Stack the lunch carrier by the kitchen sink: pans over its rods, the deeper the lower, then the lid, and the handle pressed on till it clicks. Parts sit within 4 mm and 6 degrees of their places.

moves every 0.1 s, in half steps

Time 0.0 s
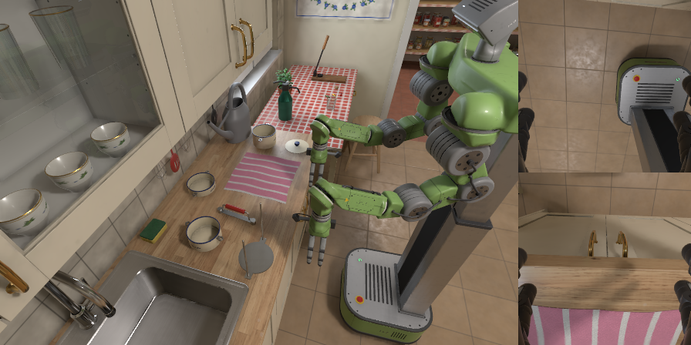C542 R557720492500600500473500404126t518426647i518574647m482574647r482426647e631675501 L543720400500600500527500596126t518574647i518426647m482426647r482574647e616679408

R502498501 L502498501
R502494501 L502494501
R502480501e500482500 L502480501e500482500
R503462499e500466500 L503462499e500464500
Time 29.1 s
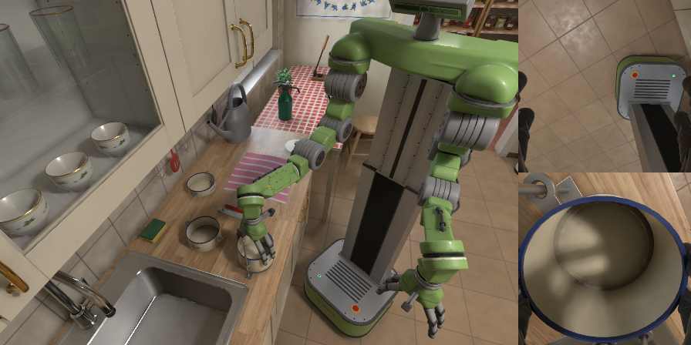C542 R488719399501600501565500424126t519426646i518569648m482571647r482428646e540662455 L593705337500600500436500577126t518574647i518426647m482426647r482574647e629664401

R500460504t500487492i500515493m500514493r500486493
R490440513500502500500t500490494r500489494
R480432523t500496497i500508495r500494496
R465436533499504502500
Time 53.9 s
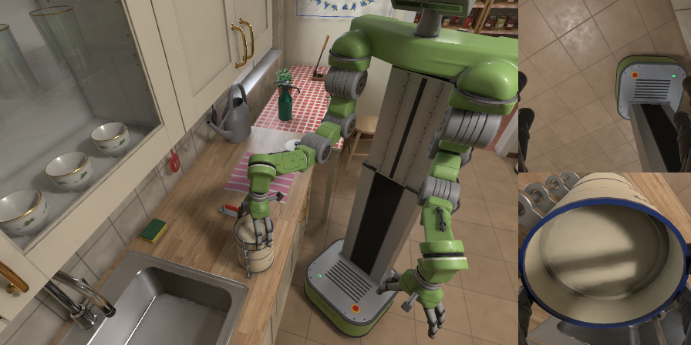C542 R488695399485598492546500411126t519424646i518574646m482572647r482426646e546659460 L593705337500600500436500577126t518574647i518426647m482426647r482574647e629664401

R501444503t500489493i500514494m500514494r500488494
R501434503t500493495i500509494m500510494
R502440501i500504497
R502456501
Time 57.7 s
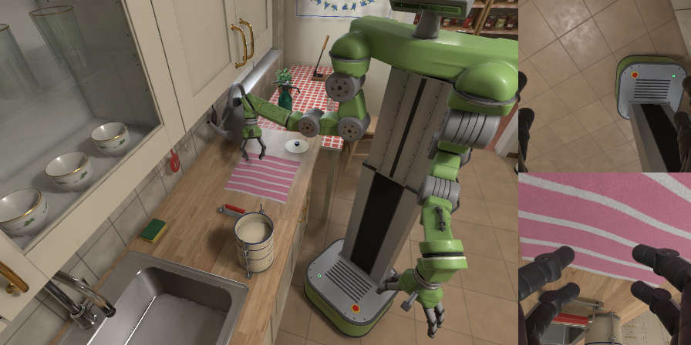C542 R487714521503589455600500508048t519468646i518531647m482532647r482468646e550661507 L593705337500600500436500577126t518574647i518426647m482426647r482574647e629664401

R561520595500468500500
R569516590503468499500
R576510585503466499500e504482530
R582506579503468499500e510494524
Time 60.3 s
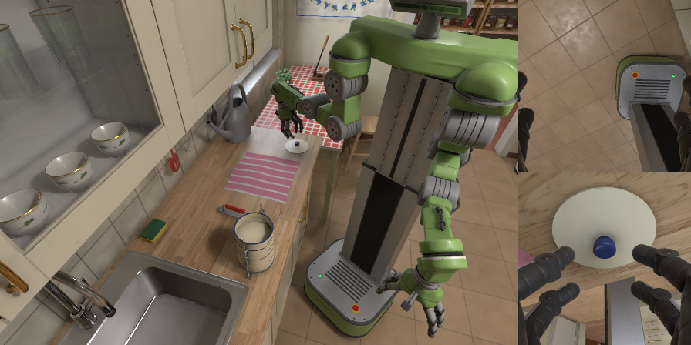C542 R539719573530590470571500570048t519468646i518531647m482532647r482468646e556653524 L593705337500600500436500577126t518574647i518426647m482426647r482574647e629664401

R521528480
R531528469
R532518468502500501500
R525522475
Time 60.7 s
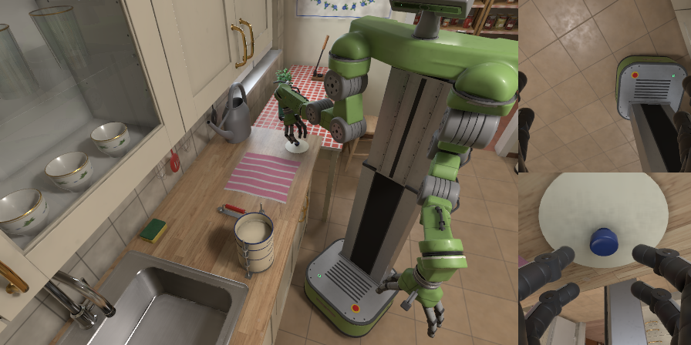C542 R545724567530590470571500570048t519468646i518531647m482532647r482468646e560656519 L593705337500600500436500577126t518574647i518426647m482426647r482574647e629664401

R512528486
R505526496
R502518501
R502510501
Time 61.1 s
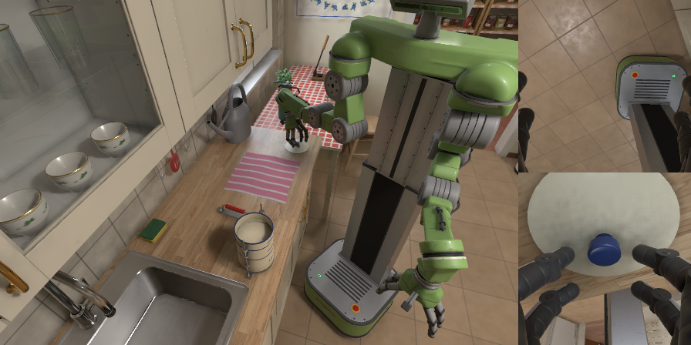C542 R546729566530590469571500570048t519468646i518531647m482532647r482468646e561660517 L593705337500600500436500577126t518574647i518426647m482426647r482574647e629664401

hold
hold
hold
Rt500505500i500494500m500494500r500505500
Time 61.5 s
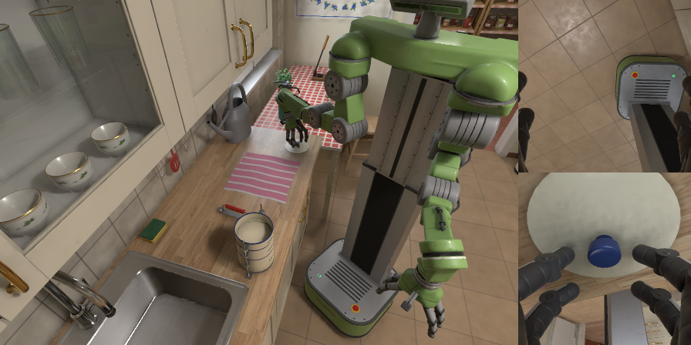C542 R546729566530590470571500570048t519468646i518531647m482532647r482468646e561660517 L593705337500600500436500577126t518574647i518426647m482426647r482574647e629664401

Rt500511500i500489500m500489500r500511500
Rt500512500i500488500m500488500r500512500
Rt500512500i500488500m500488500r500512500
Rt500503499i500495499m500496499r500504499
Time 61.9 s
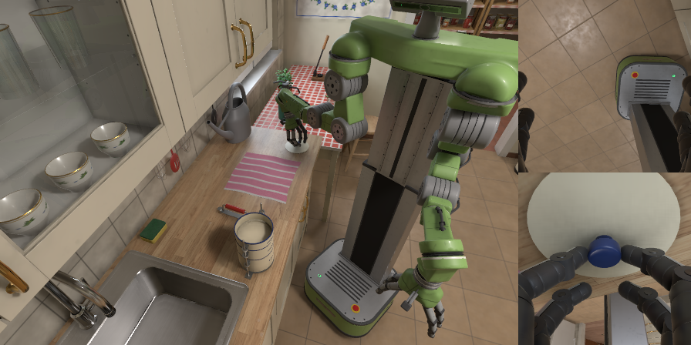C542 R546729566530590470571500570024t519480647i518520647m482519647r482481647e561660517 L593705337500600500436500577126t518574647i518426647m482426647r482574647e629664401

Rt500507497i500487495m500489496r500511496
Rt500514494i500478490m500481492r500518492
Rt500518493i500475488m500478490r500521490
R498490499i500476489m500486493r500514493
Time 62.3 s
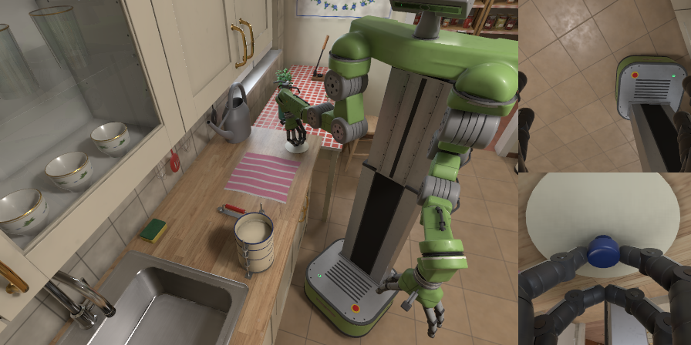C542 R546729566530590469571500570021t519481646i518518646m482505641r482494641e561660517 L593705337500600500436500577126t518574647i518426647m482426647r482574647e629664401

R497472498500502500500t500519493i500474489m500489495r500512496
R482464487500510500500m500489495r500511496
R458474472497520498500r500511495
R435486456495528497500
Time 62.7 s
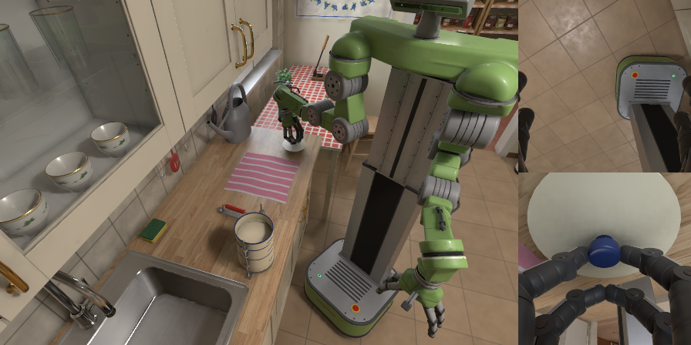C542 R541724563528590467576500565021t519482646i518519646m482506642r482494642e560657517 L593705337500600500436500577126t518574647i518426647m482426647r482574647e629664401

R420494450495534497500
R413498446495538497500
R412500444492540498500
R412500441492540498500e478508499
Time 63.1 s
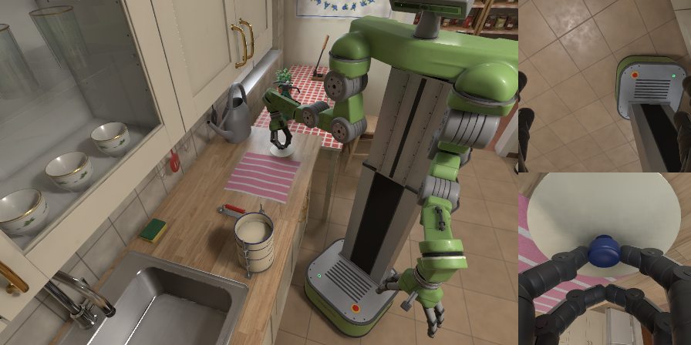C542 R521723550520587456591500541021t519482646i518519646m482506642r482495642e555658517 L593705337500600500436500577126t518574647i518426647m482426647r482574647e629664401

R415498436492540498500e482504492
R417492428493540501500e489506482
R422484419495538502500
R430474412495532502500
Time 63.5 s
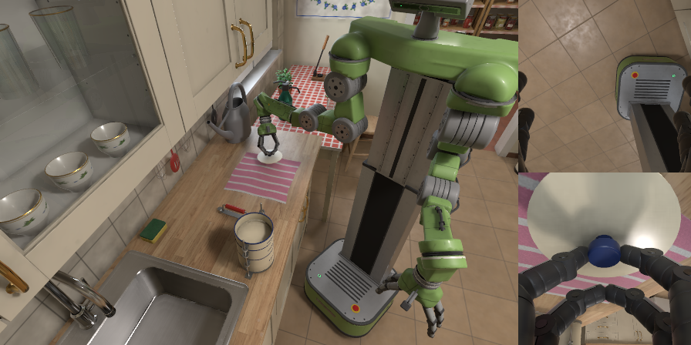C542 R504722535509585449599499515021t519482646i518519646m482506642r482495642e552660514 L593705337500600500436500577126t518574647i518426647m482426647r482574647e629664401

R441468405495528502500
R452462402495524502500e517518457
R460456399496520502500e520512456
R466450398497516501500
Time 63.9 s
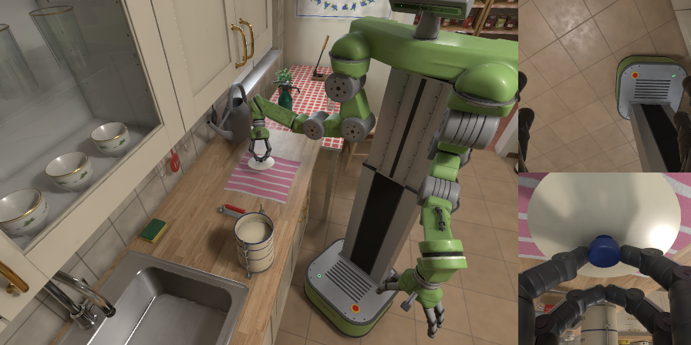C542 R494715517501584446600500501021t519482646i518519646m482506642r482495642e556664505 L593705337500600500436500577126t518574647i518426647m482426647r482574647e629664401

R473448397497512501500
R479446396497508501500
R483444396499506502500
R489442397499504502500
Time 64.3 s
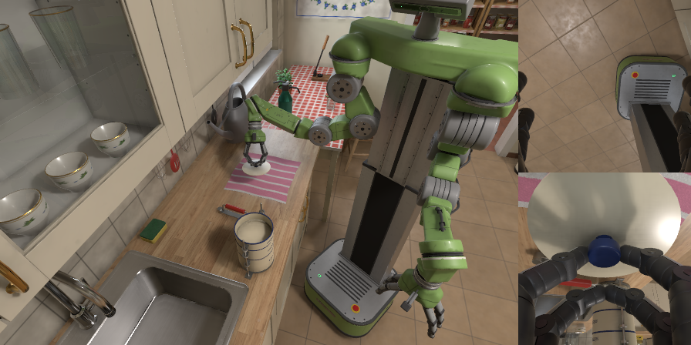C542 R488703493497585447600500494021t519482646i518519646m482506642r482495642e559667498 L593705337500600500436500577126t518574647i518426647m482426647r482574647e629664401

R493440399497504501500
R495438399
R496436397500502500500
R496438397
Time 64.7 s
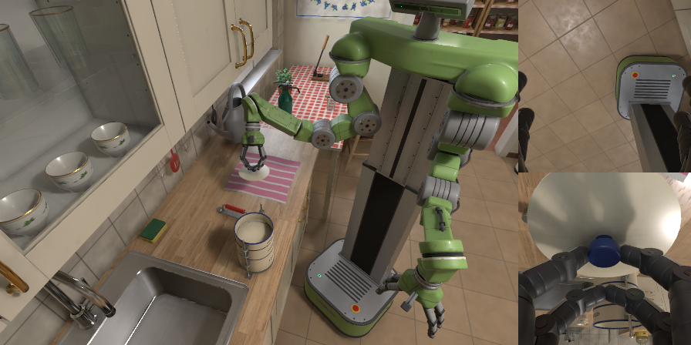C542 R487691472496585447600500492021t519482646i518519646m482506642r482495642e560668494 L593705337500600500436500577126t518574647i518426647m482426647r482574647e629664401

R498440398
R499442396500502500500e480494482
R499442396502504501500
R497442395502504501500
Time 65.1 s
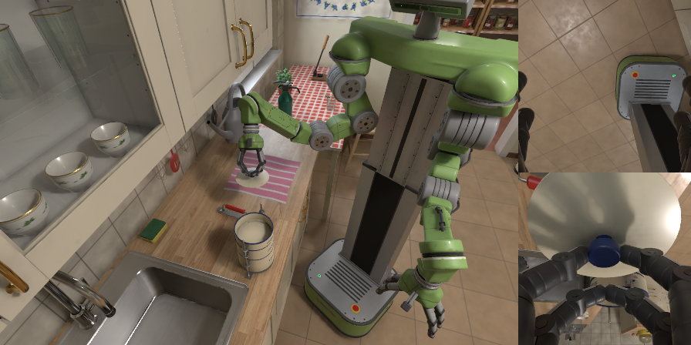C542 R486679450495586449599500490021t519482646i518519646m482506642r482495642e555667490 L593705337500600500436500577126t518574647i518426647m482426647r482574647e629664401

R498446393502504501500
R499448392502506501500e463484460
R502452391502508501500e464480454
R503456389502508501500e465480448
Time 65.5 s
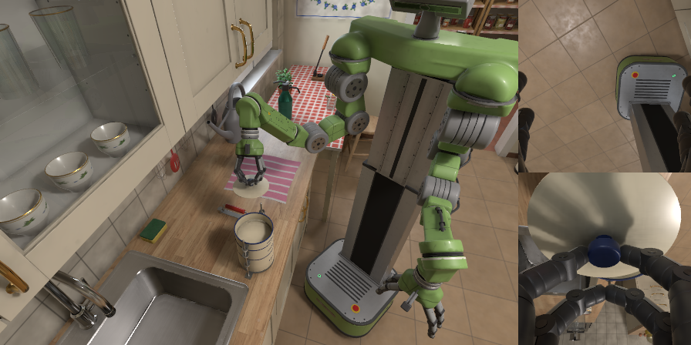C542 R486670428493587451599499486021t519482646i518519646m482506642r482495642e547663482 L593705337500600500436500577126t518574647i518426647m482426647r482574647e629664401

R506464388504510500500
R507474389506514501500
R507486394506514501500
R508502405504514500500
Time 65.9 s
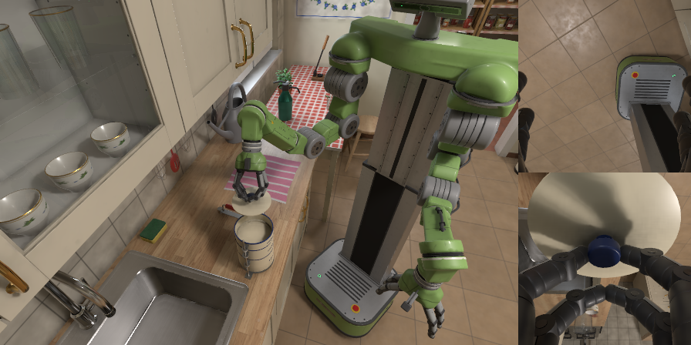C542 R487666405490589457597500477021t519482646i518519646m482506642r482495642e541660469 L593705337500600500436500577126t518574647i518426647m482426647r482574647e629664401

R505520422504512500500
R505538447
R503548474502504501500
R501550494
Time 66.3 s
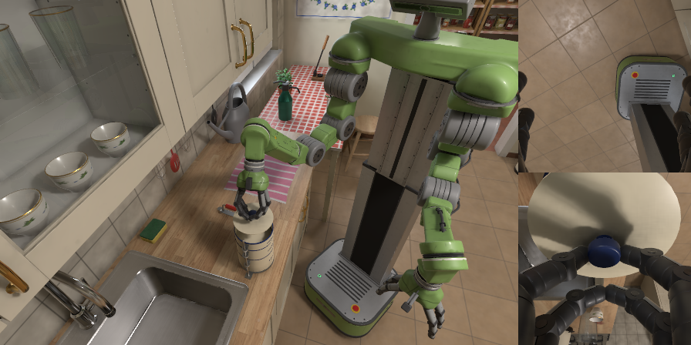C542 R488675395488591460596500472021t519482646i518519646m482506642r482495642e540663462 L593705336500600500436500577126t518574647i518426647m482426647r482574647e629664402

R501546503
R500536504
R501524503
R501514503
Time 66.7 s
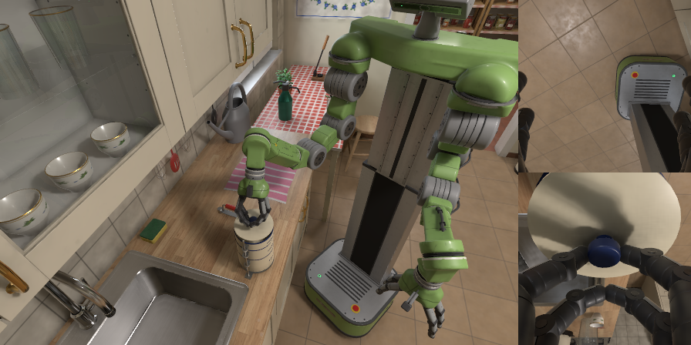C542 R487682395488591459596500472021t519482646i518519646m482506642r482495642e542668463 L593705337500600500436500577126t518574647i518426647m482426647r482574647e629664402

R501506503
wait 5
R501498503
hold
R502498504
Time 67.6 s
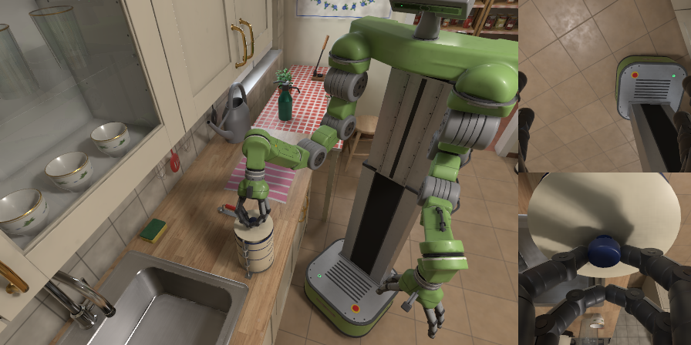C542 R487682396488591459596500472021t519482646i518519646m482506642r482495642e542669464 L593705337500600500436500577126t518574647i518426647m482426647r482574647e629664401

R502498504
hold
hold
R502500501
R500502500
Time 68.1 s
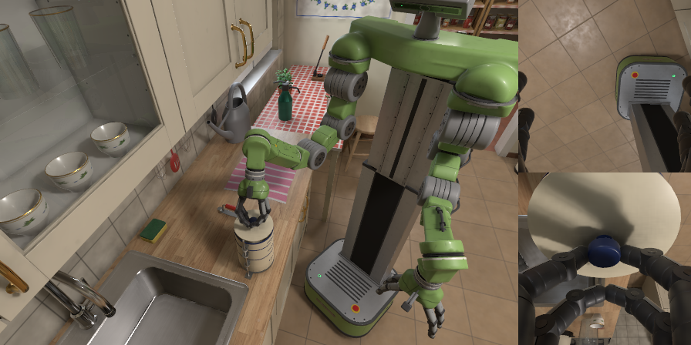C542 R487682396488591459596500472021t519482646i518519646m482506642r482495642e542669464 L593705337500600500436500577126t518574647i518426647m482426647r482574647e629664401

R502506501502500501500
R501508503
R501510503
R501508503
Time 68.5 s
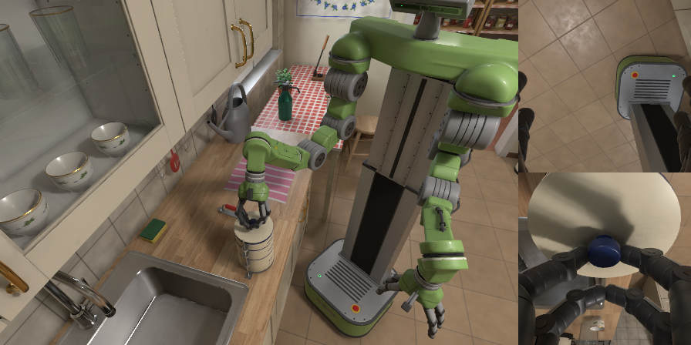C542 R487685396488591460596501472021t519482646i518519646m482506642r482495642e543670464 L593705337500600500436500577126t518574647i518426647m482426647r482574647e629664401

hold
R503502502
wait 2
Rt500514494i500480492m500491496r500508496
R501496503t500505498i500493498m500497499r500503499
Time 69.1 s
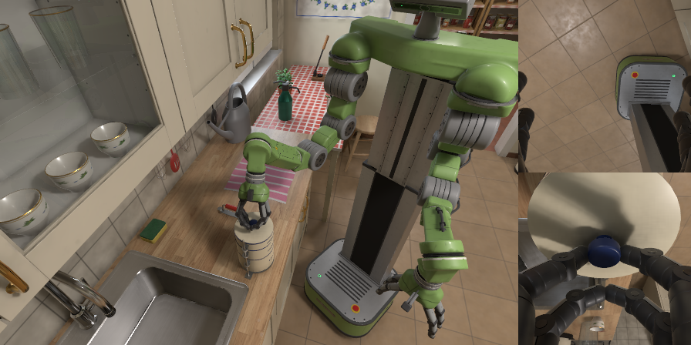C542 R487685396488591460596501472021t519482646i518519646m482506642r482495642e543670464 L593705337500600500436500577126t518574647i518426647m482426647r482574647e629664401

Rt500499500i500501500m500501500r500499500
Rt500499500i500501500m500501500r500499500
Rt500498500i500501500m500502500r500498500
R502494501t500498500i500502500m500502500r500498500
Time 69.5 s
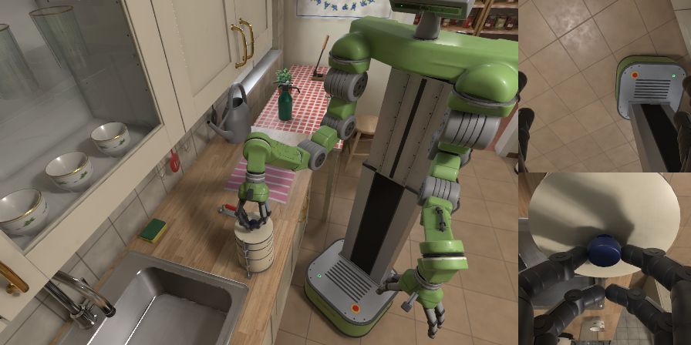C542 R487685396488591460596501472026t519479647i518521647m482508642r482493642e543670464 L593705337500600500436500577126t518574647i518426647m482426647r482574647e629664401

R501478503t500495500i500505500m500508501r500492501
R500460504500496500500t500492500i500509500m500516503r500484503
R496454511503490499500t500494500i500506500m500517504r500483504
R494460519508482498500m500513503r500487503
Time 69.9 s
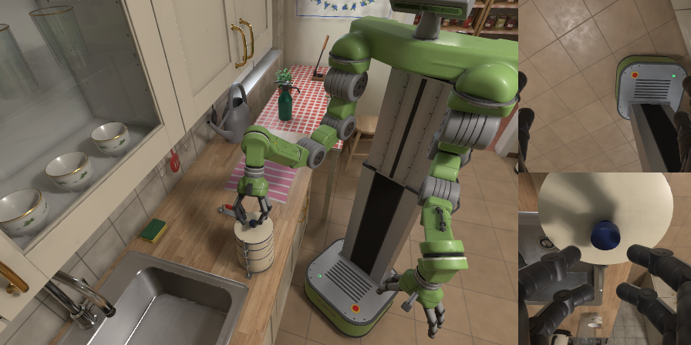C542 R487679396489591460597501475040t519472647i518528647m482521645r482479645e541666463 L593705337500600500436500577126t518574647i518426647m482426647r482574647e629664401

R489468528513474498500m500507501r500492501
R485476535515468497500r500496501
R483490539517466498500m500502500
R484500541516464500500
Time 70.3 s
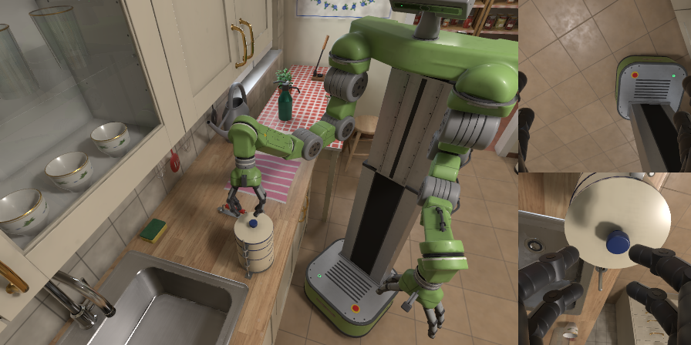C542 R484674403498595468600500496041t519471647i518528647m482528646r482471647e537655463 L593705337500600500436500577126t518574647i518426647m482426647r482574647e629664401

R483512546515464502500
R483520550513464501500
R482526552512464502500
R482530552514464503500
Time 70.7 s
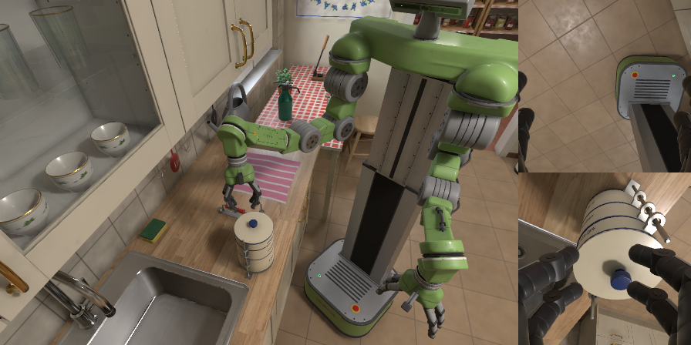C542 R480678413505597478598500522041t519471647i518528647m482528646r482471647e536649466 L593705337500600500436500577126t518574647i518426647m482426647r482574647e629664401

R482536552513464505500
R481538554513464505500
R480540555511464504500
R477542556510464506500
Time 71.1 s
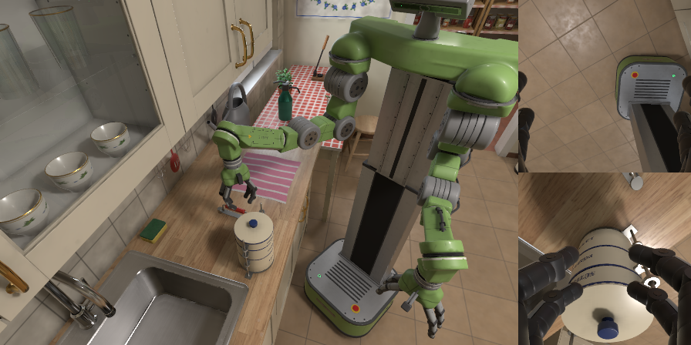C542 R476686424506599488588500547041t519471647i518528647m482528646r482471647e535648469 L593705337500600500436500577126t518574647i518426647m482426647r482574647e629664401

R475544557509464508500e498506515
R472546558508464507500e497508514
R469546558508464507500e496512516
R466550559506464506500e491516516
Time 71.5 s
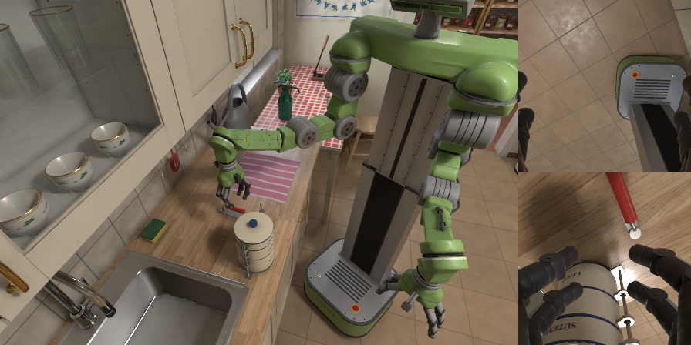C542 R471695434505600494576500566041t519471647i518529647m482528646r482471647e535650472 L593705337500600500436500577126t518574647i518426647m482426647r482574647e629664402

R464546555506466506500
R463546553504468505500
R466540548502472505500
R472536542502476505500
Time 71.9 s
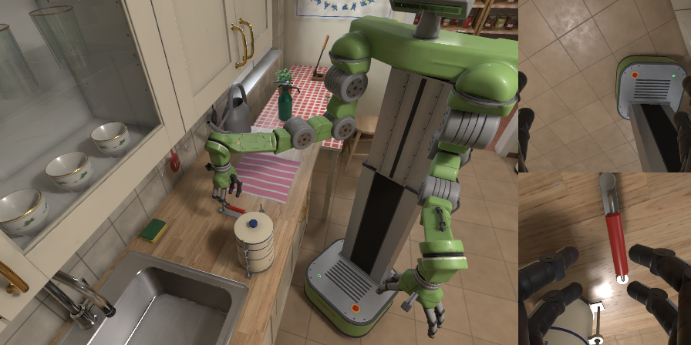C542 R462706446502600499555500583041t519471647i518529647m482528646r482471647e532653475 L593705337500600500436500577126t518574647i518426647m482426647r482574647e629664401

R477528533502480505500
R482522527501484503500
R486514520501488503500
R492510514501492503500
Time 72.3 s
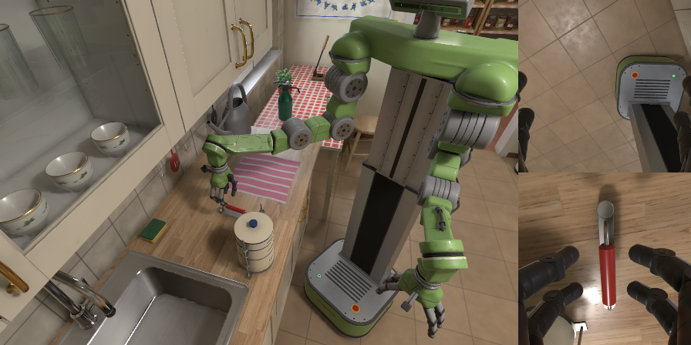C542 R458711452501600500545500589041t519471647i518529647m482528646r482471647e530654477 L593705337500600500436500577126t518574647i518426647m482426647r482574647e629664402

R496504507
hold
hold
hold
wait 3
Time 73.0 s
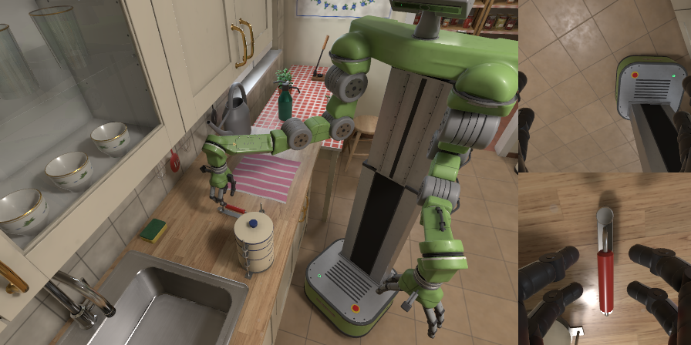C542 R457711453500600500543500590041t519471647i518529647m482528646r482471647e530655477 L593705337500600500436500577126t518574647i518426647m482426647r482574647e629664402

R504500500
hold
hold
hold
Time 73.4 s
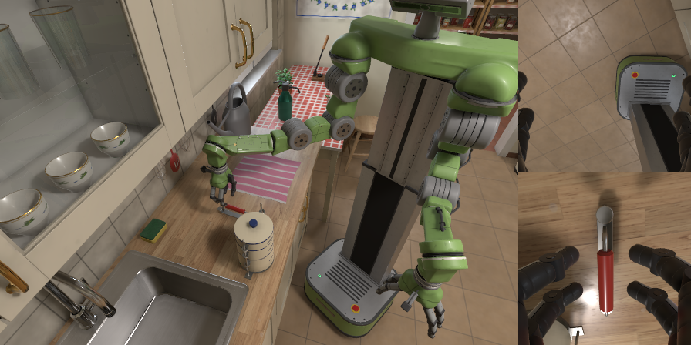C542 R457712453500600500543500590041t519471647i518529647m482528646r482471647e531655477 L593705337500600500436500577126t518574647i518426647m482426647r482574647e629664402

R516504493
R529510485499500497500
R540516481
R540520481500500500500
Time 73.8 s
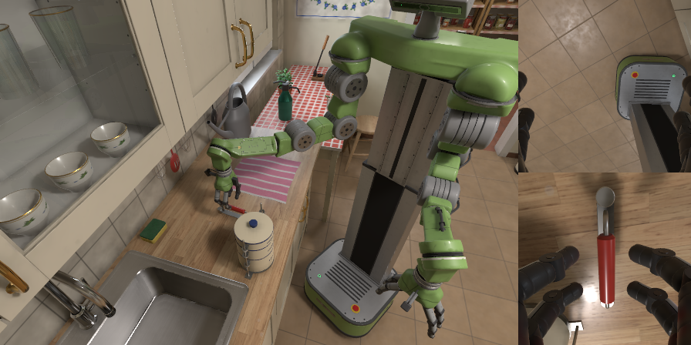C542 R463714450501600500543500590041t519471647i518529647m482528646r482471647e534657477 L593705337500600500436500577126t518574647i518426647m482426647r482574647e629664402

R535528487
R522528494
R513528498500500500500
R504526500
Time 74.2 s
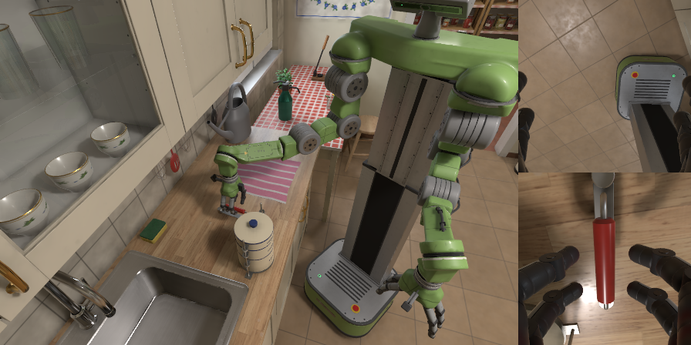C542 R467720448500600500543500590041t519471647i518529647m482528646r482471647e538661477 L593705337500600500436500577126t518574647i518426647m482426647r482574647e629664401

R502522501
R499514502
hold
R503500502
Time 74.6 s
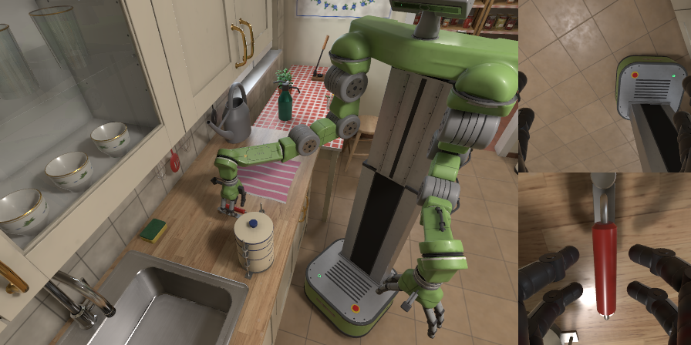C542 R466723448500600500544500590041t519471647i518529647m482528646r482471647e538662477 L593705337500600500436500577126t518574647i518426647m482426647r482574647e629664402

hold
hold
Rt500503500i500497500m500498500r500503500
Rt500505500i500494500m500496500r500505500
Rr500505500
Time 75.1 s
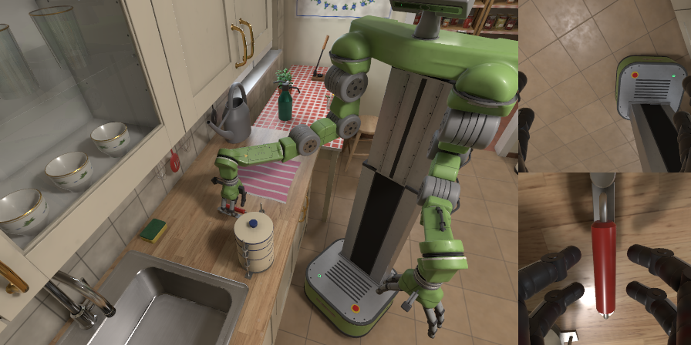C542 R467723448500600500544500590038t519473647i518527647m482528646r482473647e538662477 L593705337500600500436500577126t518574647i518426647m482426647r482574647e629664401

Rt500505500i500494500m500496500r500505500
Rt500505500i500494500m500496500r500505500
Rt500505500i500494500m500496500r500505500
Rt500505500i500494500m500496500r500505500
